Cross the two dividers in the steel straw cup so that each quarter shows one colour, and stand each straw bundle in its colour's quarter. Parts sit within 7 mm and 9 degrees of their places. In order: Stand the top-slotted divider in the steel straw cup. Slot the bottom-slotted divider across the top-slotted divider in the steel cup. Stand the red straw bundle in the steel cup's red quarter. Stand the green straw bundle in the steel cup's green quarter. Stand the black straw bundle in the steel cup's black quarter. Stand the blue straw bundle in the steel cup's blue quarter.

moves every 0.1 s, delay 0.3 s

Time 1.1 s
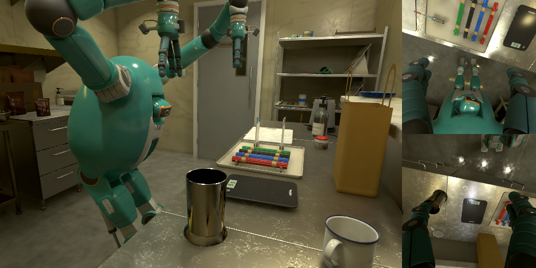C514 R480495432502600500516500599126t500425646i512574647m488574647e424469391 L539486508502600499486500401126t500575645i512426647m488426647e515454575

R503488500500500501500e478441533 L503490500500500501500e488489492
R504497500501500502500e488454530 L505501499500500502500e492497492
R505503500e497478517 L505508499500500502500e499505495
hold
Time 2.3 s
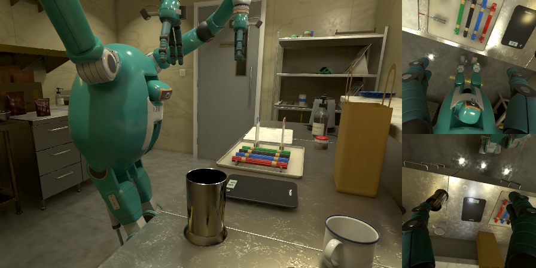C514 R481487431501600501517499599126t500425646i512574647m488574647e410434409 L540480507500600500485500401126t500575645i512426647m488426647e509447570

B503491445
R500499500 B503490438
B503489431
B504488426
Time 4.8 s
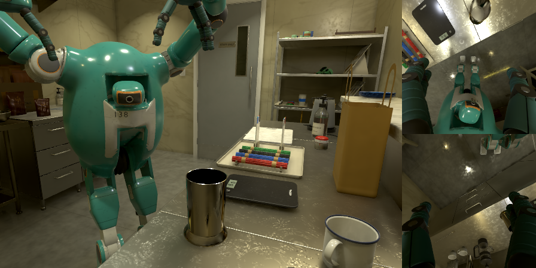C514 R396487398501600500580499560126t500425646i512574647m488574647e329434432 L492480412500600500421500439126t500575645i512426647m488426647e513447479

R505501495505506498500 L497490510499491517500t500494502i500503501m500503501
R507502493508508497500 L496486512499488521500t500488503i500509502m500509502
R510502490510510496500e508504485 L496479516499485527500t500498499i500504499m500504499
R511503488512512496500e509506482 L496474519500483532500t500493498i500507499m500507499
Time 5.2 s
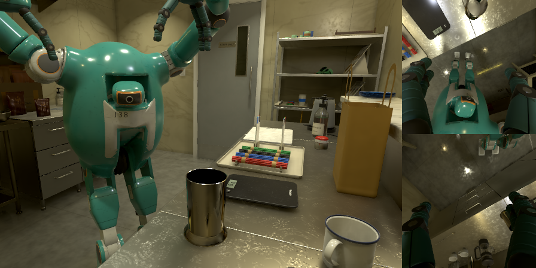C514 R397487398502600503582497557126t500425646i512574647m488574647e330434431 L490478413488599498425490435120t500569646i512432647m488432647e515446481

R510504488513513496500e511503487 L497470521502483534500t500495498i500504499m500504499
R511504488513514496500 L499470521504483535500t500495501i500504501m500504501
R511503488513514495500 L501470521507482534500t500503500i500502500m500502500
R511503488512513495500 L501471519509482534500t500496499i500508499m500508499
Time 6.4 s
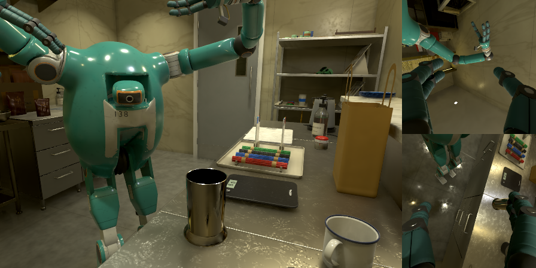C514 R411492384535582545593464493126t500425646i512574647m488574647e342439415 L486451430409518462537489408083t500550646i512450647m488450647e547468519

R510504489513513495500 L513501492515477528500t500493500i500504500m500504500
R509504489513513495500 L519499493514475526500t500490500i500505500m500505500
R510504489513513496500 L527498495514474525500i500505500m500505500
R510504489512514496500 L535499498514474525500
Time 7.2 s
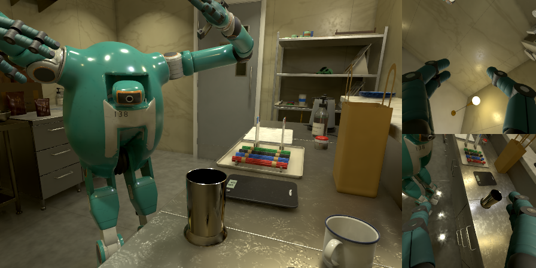C514 R420494374565556551575465444126t500425646i512574647m488574647e346446408 L502452424458488410562568462061t500539646i512460647m488460647e549472545

R511504490513514496500 L549508528513472523500t500494500i500505500m500505500
R511504490513513496500 L547510533512473523500t500494500i500505500m500505500
R511504490512513496500 L542512539512474523500t500495500i500505500m500505500
R510504490512513495500 L536514544512475523500t500494500i500506500m500506500
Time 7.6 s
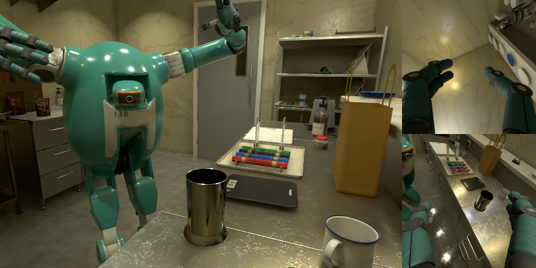C514 R425496369579541546559473424126t500425646i512574647m488574647e346450406 L524454431502500400542591501050t500533646i512466647m488466647e543462560

R510504490513513495500 L529515548511476523500i500506500m500506500
R510504490513513496500 L524516551510477523500t500495500i500506500m500506500
R509504491511512496500 L518517553509479524500i500506500m500506500
R507503493509510497500 L511518555509480525500t500493498i500504499m500504499
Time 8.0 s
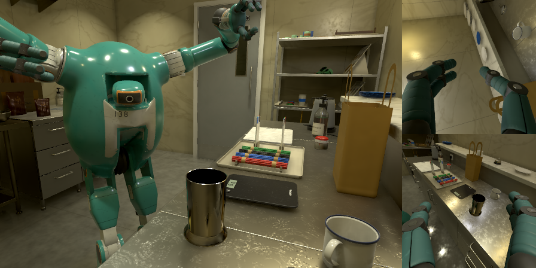C514 R430497364589527537541485410126t500425646i512574647m488574647e345453404 L542461449536524410503596527037t500526646i512472647m488472647e537460573

R505502496506507498500 L504519555509482526500t500500499i500503500m500503500
R504501497504504499500 L498521555508483528500t500501500
L491521554508485529500e481510523
L486522553509487529500e481511521
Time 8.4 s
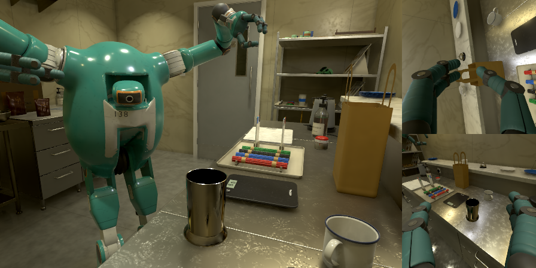C514 R434499361595517525526498403126t500425646i512574647m488574647e344455403 L550469473548551429460585534025t500520645i512478646m488478646e529461585

L484525551510489530500e481510519
L486529548511490530500
L497536542514492527500
R500500500 L510544535518493522500
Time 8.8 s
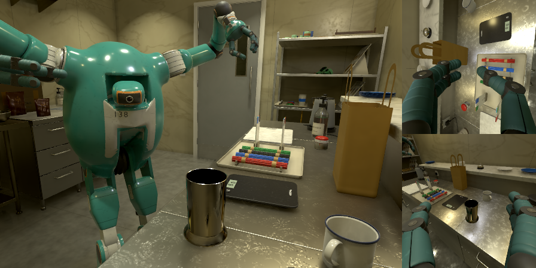C514 R434499360596516523523500403126t500425646i512574647m488574647e344455403 L545479497534577446422555530026t500522646i512479647m488479647e520465595

L522548527521494513500
L529548521522496505500
L531548520523499501500
L531548521523500498500
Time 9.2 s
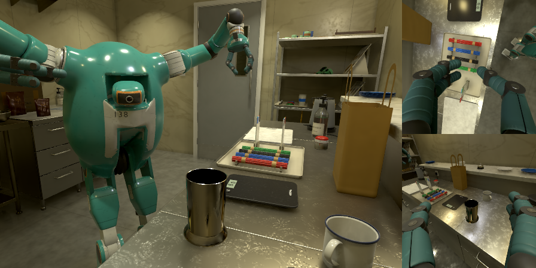C514 R434499360596516523523500403126t500425646i512574647m488574647e344455403 L545496516508595469405517527026t500522646i512479647m488479647e514466600

L530547522523502496500
L527544523523504496500
L522538521520505496500
L518530518516505496500
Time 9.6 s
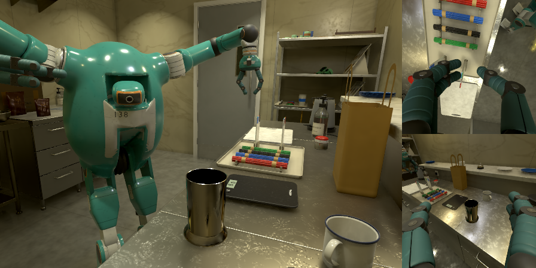C514 R434499360596516523523500403126t500425646i512574647m488574647e344455403 L558517526507600502405506530026t500522646i512479647m488479647e521462593

L514523516513505497500
L510519513511504498500
L506510507506502498500
L502503502
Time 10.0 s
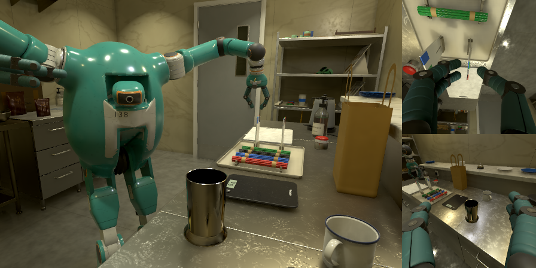C514 R434499360596516523523500403126t500425646i512574647m488574647e344455403 L567532535513595529407501537026t500522646i512479647m488479647e529462586

hold
hold
L500509504t500498500i500501500m500501500
L499518509501499500500t500495499i500504499m500504499
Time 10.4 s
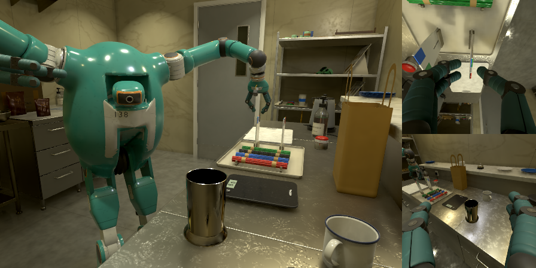C514 R434499360596516523523500403126t500425646i512574647m488574647e344455403 L570536538516592536408500540026t500522646i512479647m488479647e531463583

L499523510t500496500i500504500m500504500
L501524508t500497499i500503499m500503499
L501520505t500493497i500506498m500506498
L501515503t500499500i500501500m500501500
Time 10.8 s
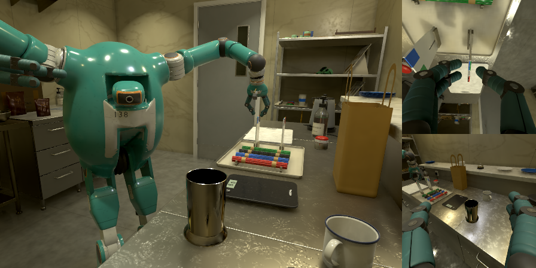C514 R434499360596516523523500403126t500425646i512574647m488574647e344455403 L569541541515592537408500539021t500519645i512481646m488481646e531463584

L501508502500500500500t500495499i500504499m500504499
L500504501t500493497i500506498m500506498
Lt500501500i500500501m500500501
Lt500504502
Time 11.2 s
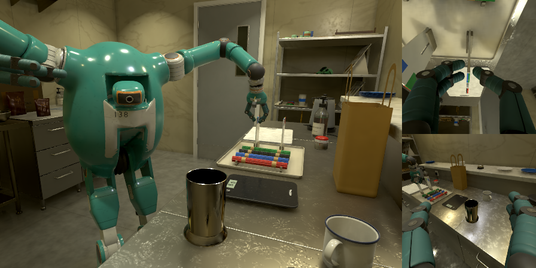C514 R434499360596516523523500403126t500425646i512574647m488574647e344455403 L570549543515592537408500539013t500515644i512485646m488485646e532464583

Lt500502503i500500502m500500502
Li500504501m500504501
Lt500496501i500505500m500505500
Lt500495500i500506500m500506500
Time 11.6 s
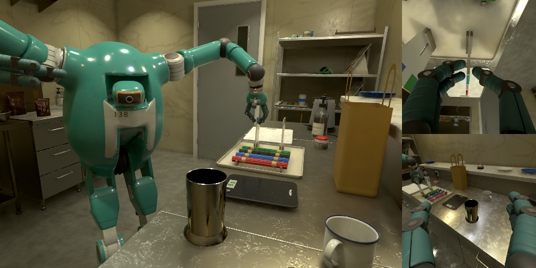C514 R434499360596516523523500403126t500425646i512574647m488574647e344455403 L570549543515592537408500539011t500515644i512486646m488486646e532464583

Lt500495500i500506500m500506500
Lt500495500i500505500m500505500
Lt500497499i500502499m500502499
Lt500492496i500505497m500505497
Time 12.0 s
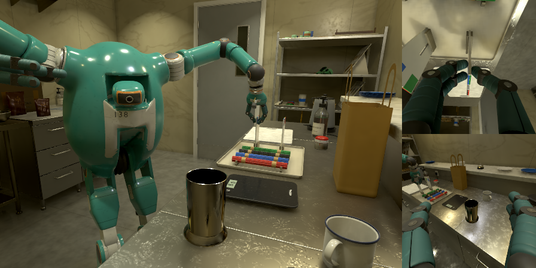C514 R434499360596516523523500403126t500425646i512574647m488574647e344455403 L570549543515592537408500539002t500511646i512491647m488491647e532464583

Lt500487493i500509495m500509495
Li500510495m500510495
L500499500t500487494i500511495m500511495
L500491500
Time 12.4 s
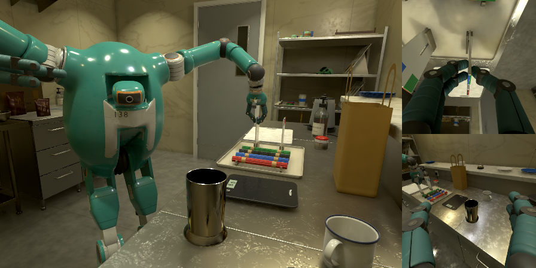C514 R434499360596516523523500403126t500425646i512574647m488574647e344455403 L570549543515592537408500539000t500509646i512492647m488492647e532464583

L500481500
L499469499e493499508
L499459497501501500500
L498453490500503500500
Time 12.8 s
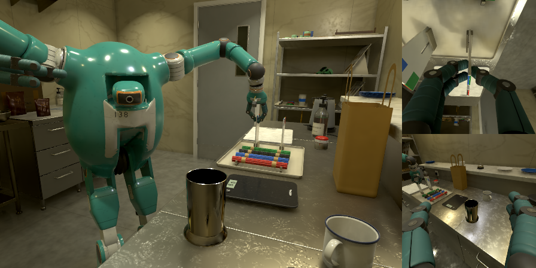C514 R434499360596516523523500403126t500425646i512574647m488574647e344455403 L570547543515592537408500539000t500509645i512493646m488493647e531464583

L497452482500505500500
L496457470500508500500
L495464460500511500500
L494473453500513500500
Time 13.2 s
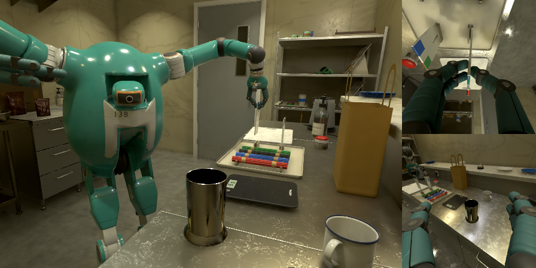C514 R434499360596516523523500403126t500425646i512574647m488574647e344455403 L569529540517592536409500542000t500509645i512493646m488493647e529463586

L493480450500513499500
L492486448500514499500
L491490447500514500500
L490494446500514500500
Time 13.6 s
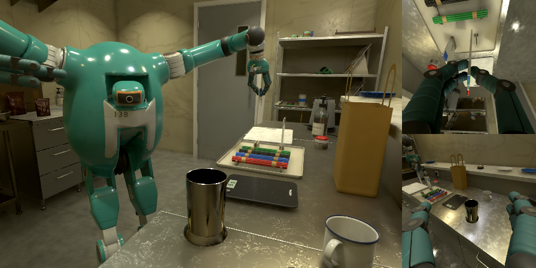C514 R434499360596516523523500403126t500425646i512574647m488574647e344455403 L567514522523592532418500557000t500509645i512493646m488493647e535463578

L490497446500515499500e514498458
L489499446499515499500e511498457
L487499447499515500500
L485501448499514500500
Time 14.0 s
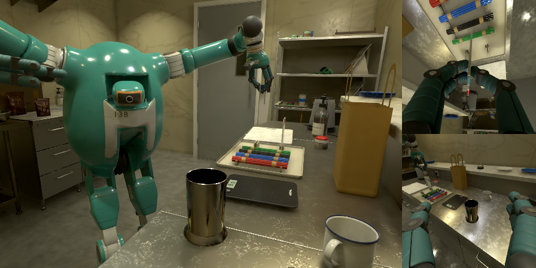C514 R434499360596516523523500403126t500425646i512574647m488574647e344455403 L563511498529592527432501573000t500509645i512493646m488493647e544464560

L484498448499514499500e501494458
L483500448499515500500e497491457
L482499448499515500500
L480500450499515500500
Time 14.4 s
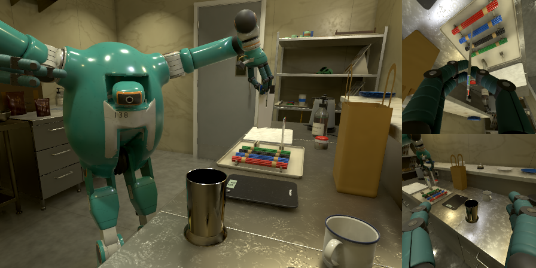C514 R434499360596516523523500403126t500425646i512574647m488574647e343456403 L557510475535592519449502586000t500509645i512493646m488493647e548464540

L478500450499515500500
L477500451499515499500
L476500451499515499500
L474499452499515500500e485499462
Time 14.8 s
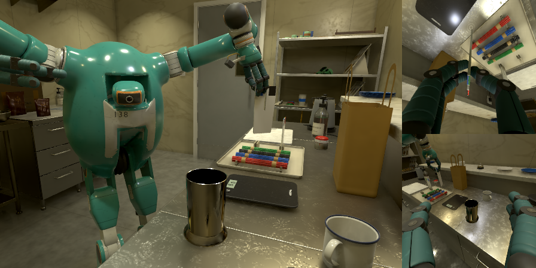C514 R434499360596516523523500403126t500425646i512574647m488574647e344455403 L548510453538592510470502595000t500509645i512493646m488493647e546462521

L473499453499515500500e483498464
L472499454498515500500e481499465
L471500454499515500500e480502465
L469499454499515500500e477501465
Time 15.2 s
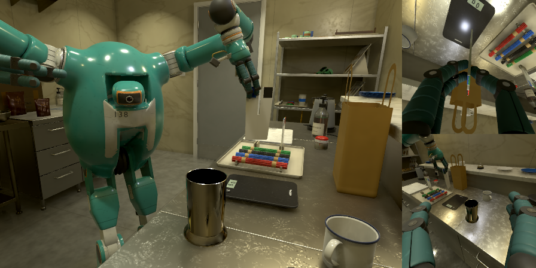C514 R434499360596516523523500403126t500425646i512574647m488574647e344455403 L537510431539592500492503600000t500509645i512493646m488493647e540462503

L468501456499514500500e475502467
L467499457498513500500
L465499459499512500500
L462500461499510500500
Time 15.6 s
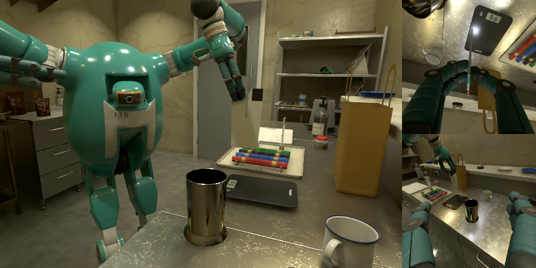C514 R434499360596516523523500403126t500425646i512574647m488574647e344455403 L524510411538592491514504599000t500509645i512493646m488493647e531463487

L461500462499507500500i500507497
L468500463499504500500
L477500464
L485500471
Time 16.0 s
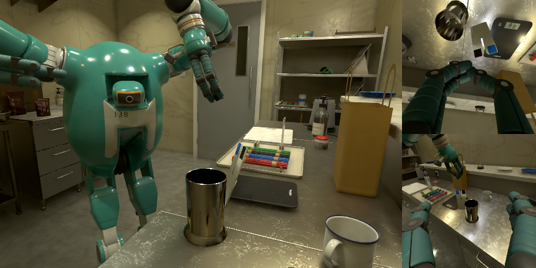C514 R434499360596516523523500403126t500425646i512574647m488574647e344455403 L508510393536592484530505595000t500504643i512497645m488497645e517464474

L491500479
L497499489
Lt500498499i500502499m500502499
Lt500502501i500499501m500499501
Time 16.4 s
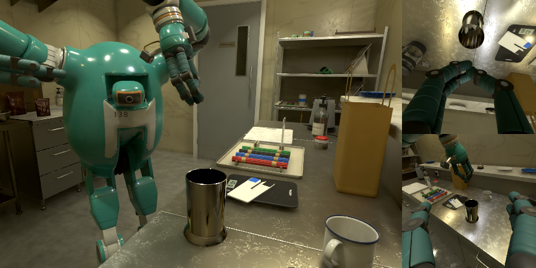C514 R434499360596516523523500403126t500425646i512574647m488574647e344455403 L498510380535592483532505595000t500504643i512497645m488497645e498466462

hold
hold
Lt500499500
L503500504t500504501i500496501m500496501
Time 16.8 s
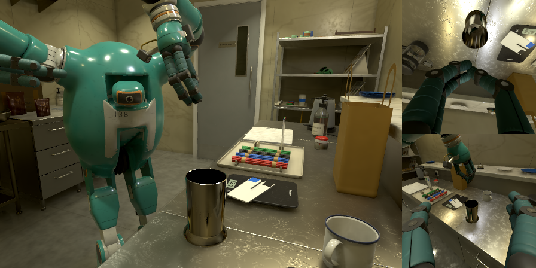C514 R434499360596516523523500403126t500425646i512574647m488574647e344455403 L498510378535592483532506595000t500505644i512496646m488496645e493467460

L508500510t500522504i500477504m500477504
L516500517500499501500t500538503i500457502m500457502e529494512
L523500523501496501500t500540501i500455500m500455500e534494517
L529500529501492502500t500532497i500469497m500470497e536496520
L533501533502488504500t500518497i500484497m500484497e536498522
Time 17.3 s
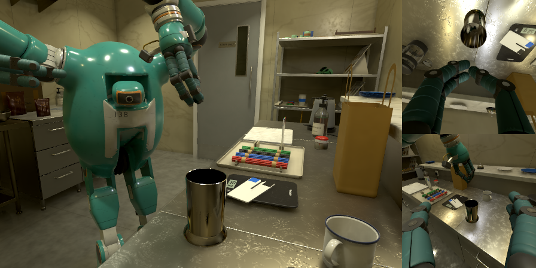C514 R434499360596516523523500403126t500425646i512574647m488574647e344455403 L499510380535592483532506595004t500512646i512490647m488490647e497466462

L535498535502485505500
L535501536502483506500
L534499536502483506500m500499500
L533500536502483506500
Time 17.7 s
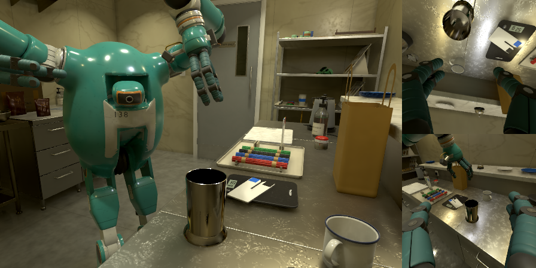C514 R434499360596516523523500403126t500425646i512574647m488574647e344455403 L512510392534593487521506598089t500553646i512447647m488448647e513464470

L533501536501483506500
L532501536500483506500e525500530
L531506536500483506500e523501531
L530513535500483505500
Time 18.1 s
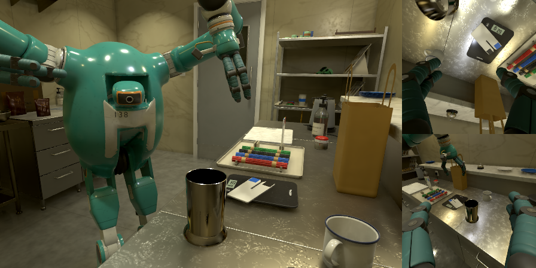C514 R434499360596516523523500403126t500425646i512574647m488574647e344455403 L526510407528596498495504600094t500556645i512445647m488445647e526465481

L527524531500483505500
L522532526499483506500
L518539521499483506500
L514543516498483505500
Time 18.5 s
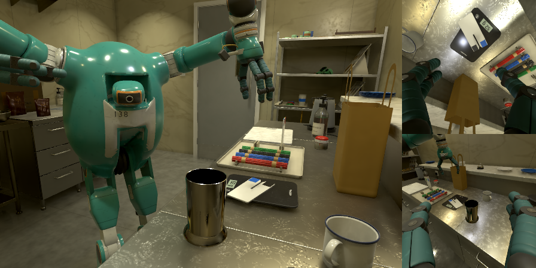C514 R434499360596516523523500403126t500425646i512574647m488574647e344455403 L540513423520598503470503595094t500556645i512445646m488445647e537467495

L510546512498483505500
L508547509497483505500e508521513
L506549507497484505500e506521511
L505550506497486504500e505523508
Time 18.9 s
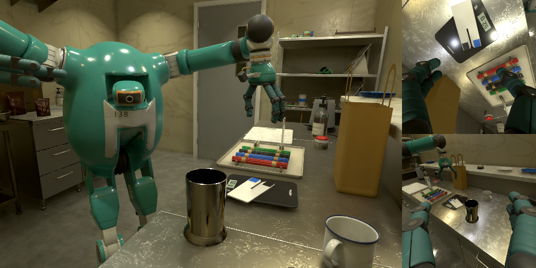C514 R434499360596516523523500403126t500425646i512574647m488574647e344455403 L548529433511599506446501584094t500556645i512445646m488445647e544476504

L504548503498489503500
L502543502499494502500
L501534501499497500500
L501525500
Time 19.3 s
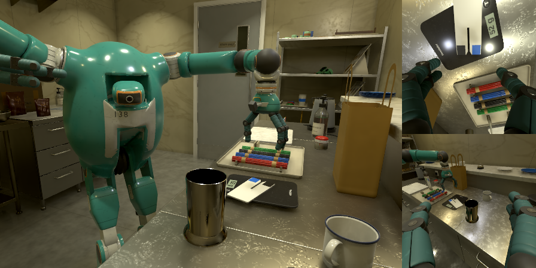C514 R434499360596516523523500403126t500425646i512574647m488574647e344455403 L551551436503600503428500569094t500556645i512445646m488445647e547485509

L500515500
L500506500
hold
hold
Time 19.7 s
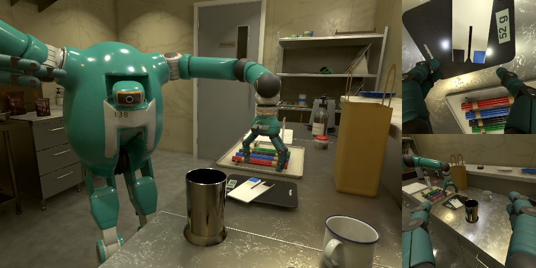C514 R434499360596516523523500403126t500425646i512574647m488574647e344455403 L551566437501600502423499564094t500556645i512445646m488445647e547494509

L498508498500501501500t500497500i500504500m500504500
L497516497t500495500i500503500m500503500
L497519498501501500500t500497500i500503500m500503500
L499517499t500496500i500503500m500503500
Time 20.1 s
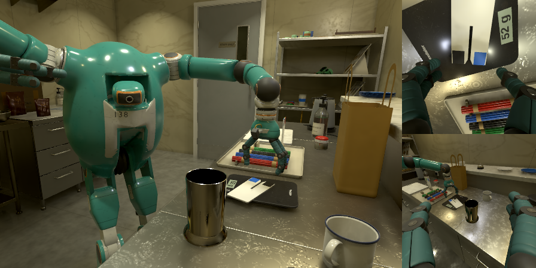C514 R434499360596516523523500403126t500425646i512574647m488574647e344455403 L551568437501600502423500564094t500556645i512445646m488445647e547494509

L500515500t500500501i500501500m500501500
L501512501t500497500i500504500m500504500
L500507500t500501500i500499500m500499500
L500504500i500499500m500499500
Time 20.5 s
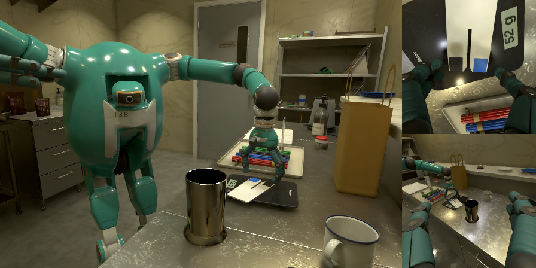C514 R434499360596516523523500403126t500425646i512574647m488574647e344455403 L550575436501600503424499565087t500552645i512448646m488448647e546498507

hold
hold
hold
hold
